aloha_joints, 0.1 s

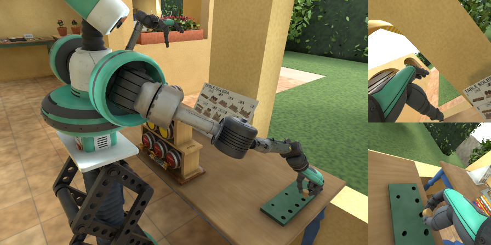R joints 60 45 -80 46 44 -44 70, 595 -502 60, 1 0 -100, 69 -72 1, 17, tips 16 29 124, 23 60 125, 6 61 125, -10 41 57, -22 42 51. L joints 50 34 -3 114 23 -87 13, 567 325 553, 55 13 -82, -83 -4 -56, 96, tips 15 14 122, 21 -107 124, 4 -107 125, -12 -108 121, -28 -106 101. Torso joints 349. Base. Camera -248 -749 712, 57 69 -44, 77 -63 2
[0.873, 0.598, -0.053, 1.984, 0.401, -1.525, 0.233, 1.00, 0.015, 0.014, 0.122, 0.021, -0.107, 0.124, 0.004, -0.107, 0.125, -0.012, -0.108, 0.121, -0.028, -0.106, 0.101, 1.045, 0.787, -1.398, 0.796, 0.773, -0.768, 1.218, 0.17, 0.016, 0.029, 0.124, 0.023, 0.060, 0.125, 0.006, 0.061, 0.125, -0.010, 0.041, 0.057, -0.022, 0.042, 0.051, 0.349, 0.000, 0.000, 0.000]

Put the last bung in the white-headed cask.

[0.873, 0.598, -0.053, 1.983, 0.401, -1.525, 0.233, 1.00, 0.015, 0.013, 0.123, 0.021, -0.107, 0.123, 0.004, -0.107, 0.125, -0.012, -0.108, 0.121, -0.028, -0.106, 0.102, 1.058, 0.817, -1.389, 0.845, 0.776, -0.800, 1.213, 0.02, 0.016, 0.039, 0.122, 0.022, 0.056, 0.124, 0.005, 0.055, 0.123, -0.011, 0.042, 0.056, -0.021, 0.041, 0.051, 0.349, 0.000, 0.000, 0.000]
